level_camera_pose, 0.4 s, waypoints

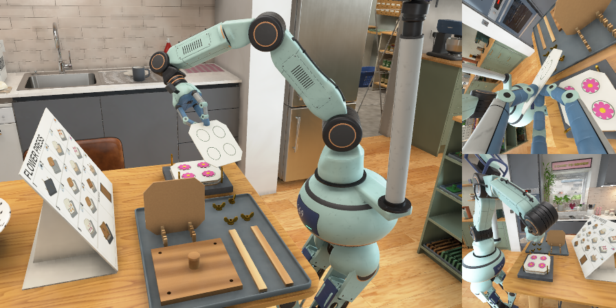R -71 392 1101, 54 56 -62, -44 82 36, 0, tips 0 -10 147, 7 4 146, -5 4 146. Base. Camera 1545, 1 40 91, 100 -2 0
R482598525554556438456582536000t500500500i500500500m500500500 B500500500

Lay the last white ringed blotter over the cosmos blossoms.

R471606543527540412488592538000t500513493i491491494m508489493
